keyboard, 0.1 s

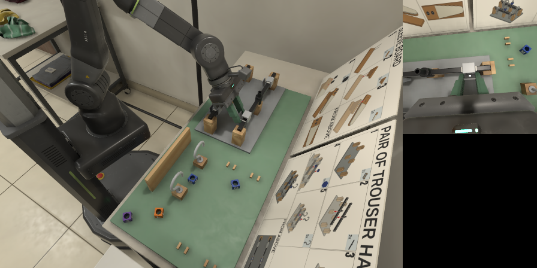R 92 547 504, 42 88 -24, -51 0 -86, 25. Base. Camera 630, -4 78 62, 100 5 0

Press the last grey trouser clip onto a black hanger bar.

> f4 x25
